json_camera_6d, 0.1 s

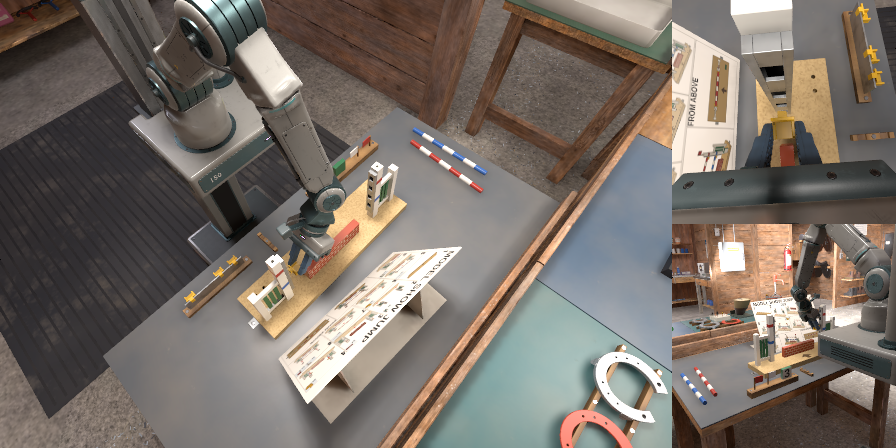R -93 100 856, -32 75 58, -73 -59 36, 25. Base. Camera 1686, -3 -49 -87
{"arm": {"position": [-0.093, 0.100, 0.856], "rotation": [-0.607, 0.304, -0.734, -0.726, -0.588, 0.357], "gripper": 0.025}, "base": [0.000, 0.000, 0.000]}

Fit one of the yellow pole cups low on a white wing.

{"arm": {"position": [-0.099, 0.106, 0.852], "rotation": [-0.605, 0.302, -0.736, -0.726, -0.588, 0.356], "gripper": 0.000}, "base": [0.000, 0.000, 0.000]}
